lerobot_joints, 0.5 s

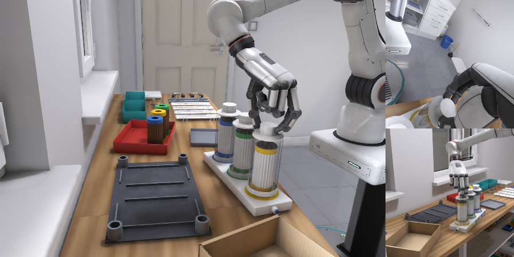R joints -2 22 88 -7 113 -165, 533 116 229, -1 0 -100, -57 82 1, 38, tips 21 37 177, 33 95 178, 9 96 178, -14 57 94, -30 56 84. Torso joints 468. Base. Camera 1004 759 484, -35 -87 -33, -93 37 3
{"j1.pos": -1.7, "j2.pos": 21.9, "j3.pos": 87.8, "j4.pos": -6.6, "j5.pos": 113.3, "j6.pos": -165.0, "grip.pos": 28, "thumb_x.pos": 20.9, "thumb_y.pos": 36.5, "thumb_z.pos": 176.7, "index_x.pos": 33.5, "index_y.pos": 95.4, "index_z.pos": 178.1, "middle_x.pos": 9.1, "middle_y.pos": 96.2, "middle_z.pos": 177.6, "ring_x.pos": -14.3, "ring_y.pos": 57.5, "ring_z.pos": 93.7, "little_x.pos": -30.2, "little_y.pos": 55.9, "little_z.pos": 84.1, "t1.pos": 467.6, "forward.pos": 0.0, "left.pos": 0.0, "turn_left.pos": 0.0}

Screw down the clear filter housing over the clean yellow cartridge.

{"j1.pos": 2.2, "j2.pos": 10.6, "j3.pos": 103.1, "j4.pos": 13.9, "j5.pos": 86.7, "j6.pos": -132.3, "grip.pos": 14, "thumb_x.pos": 26.0, "thumb_y.pos": 85.0, "thumb_z.pos": 158.0, "index_x.pos": 30.6, "index_y.pos": 70.5, "index_z.pos": 169.6, "middle_x.pos": 7.8, "middle_y.pos": 72.8, "middle_z.pos": 168.6, "ring_x.pos": -14.1, "ring_y.pos": 58.3, "ring_z.pos": 85.5, "little_x.pos": -29.0, "little_y.pos": 57.3, "little_z.pos": 77.0, "t1.pos": 467.6, "forward.pos": 0.0, "left.pos": -0.1, "turn_left.pos": 0.0}
